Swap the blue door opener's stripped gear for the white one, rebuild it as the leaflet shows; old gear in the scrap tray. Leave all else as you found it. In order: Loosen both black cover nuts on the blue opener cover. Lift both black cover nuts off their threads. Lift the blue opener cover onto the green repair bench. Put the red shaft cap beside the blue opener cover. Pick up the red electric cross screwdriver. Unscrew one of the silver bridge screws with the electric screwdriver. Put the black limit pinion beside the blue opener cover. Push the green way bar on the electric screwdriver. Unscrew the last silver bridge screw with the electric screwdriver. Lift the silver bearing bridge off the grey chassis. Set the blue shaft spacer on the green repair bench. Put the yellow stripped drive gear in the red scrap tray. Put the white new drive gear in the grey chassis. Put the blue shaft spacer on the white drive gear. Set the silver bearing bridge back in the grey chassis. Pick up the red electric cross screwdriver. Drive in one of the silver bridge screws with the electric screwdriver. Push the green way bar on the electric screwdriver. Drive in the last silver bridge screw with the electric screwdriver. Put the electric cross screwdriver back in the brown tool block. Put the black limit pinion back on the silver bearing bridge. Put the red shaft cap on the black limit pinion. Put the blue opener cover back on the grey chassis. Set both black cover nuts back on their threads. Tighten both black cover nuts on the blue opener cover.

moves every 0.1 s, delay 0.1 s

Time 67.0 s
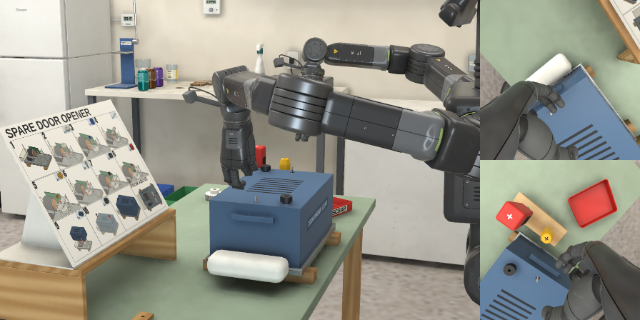C513 R540587719473558423518582555060t515509624i524584626m506585625r490540566l479539560e627545732 L500594633526557578519418554060t515491624i524416625m506416625r490460566l478461560e525545539

B491526495
B496514497
hold
hold
hold
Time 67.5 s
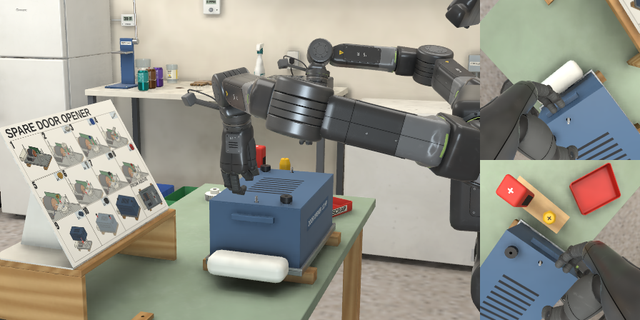C513 R541587713473557423519582554060t515509624i524584626m506585625r490540566l479539560e628546725 L501594628527558577519418554060t515491624i524416625m506416625r490460566l478461560e524545532

hold
hold
hold
hold
hold
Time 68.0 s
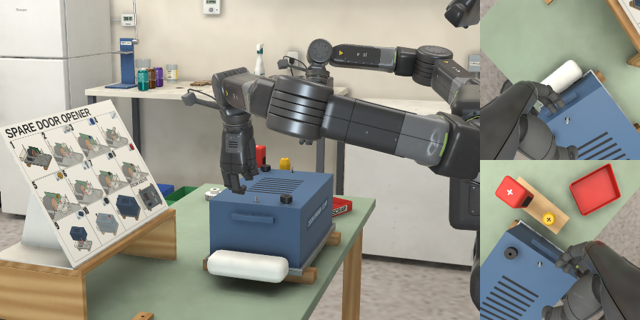C513 R541587712473557423519582554060t515509624i524584626m506585625r490540566l479539560e628545725 L501594627527557577519418554060t515491624i524416625m506416625r490460566l478461560e524545532

R501501500 L501501500
R501512499 L501513499
R501525498 L501526498
R500536498 L500538498
R500539499 L500540499
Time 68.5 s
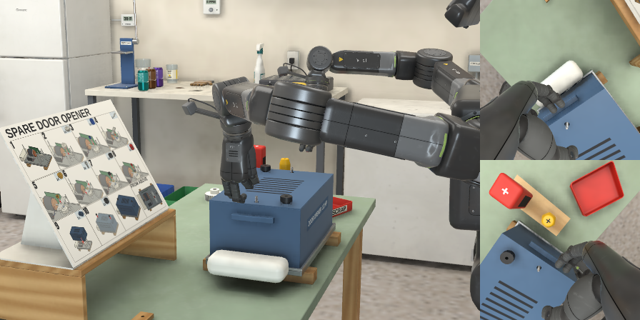C513 R541595713473557423519582554060t515509624i524584626m506585625r490540566l479539560e629549726 L501603628527558577520418554060t515491624i524416625m506416625r490460566l478461560e523549532

R501541500 L500538499
R501540499 L501533500500499500500e498513502
R501536499 L503523503
R501529498 L504513507
R500520494 L505505511
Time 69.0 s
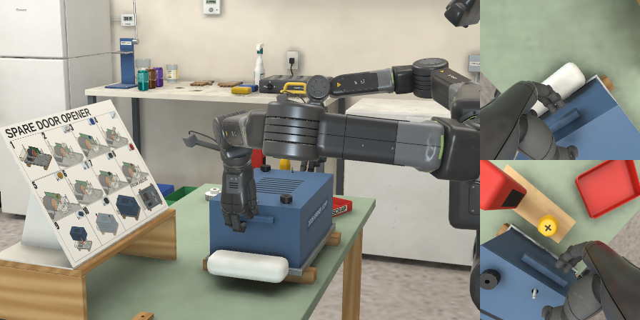C513 R541613713473557423519582554060t515509624i524584626m506585625r490540566l479539560e628554727 L501617629527557577519418554060t515491624i524416625m506416625r490460566l478461560e522555533

R498512490 L505501512t500496500i500503500m500503500
R496504486 L504499508t500490500i500509500m500508500
R496501485t500504500i500498500m500497500 Lt500487500i500513500m500512500
R497498489t500509500i500492500m500492500 Lt500489500i500511500m500511500
Rt500512500i500488500m500488500e497497499 L501498499t500496500i499501500m500500499r500500499l500500499
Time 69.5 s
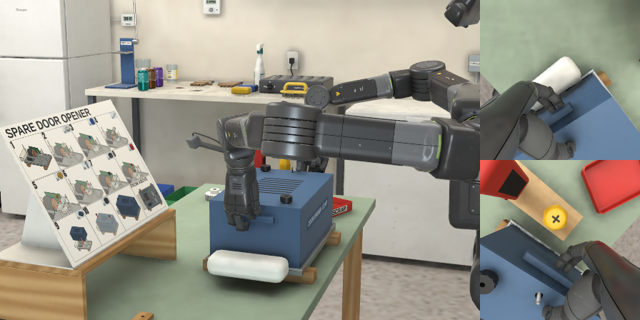C513 R539618708473557423519582554054t515513625i524582626m506582625r490540566l479539560e626555727 L502618633527558577519418555045t515483625i525423626m506424626r490460566l478461560e522556537

R500498499t500511500i500488500m500488500 Lt501484497i498505499m500504498r500500497l501500497
Rt500506499i499498499m500498499r500500499l500500499 Lt502473493i498511498m500509497
Rt501518497i499494499m500495498r500500497l500500497 Li499513498m500511497r500500497l501499497
Rt502528492i498489497m499491496l501500497 Lt502473493i499518497m500516496r500500497l501500497
Rt503527493i499487498m499489497r500500497 Ll501500498
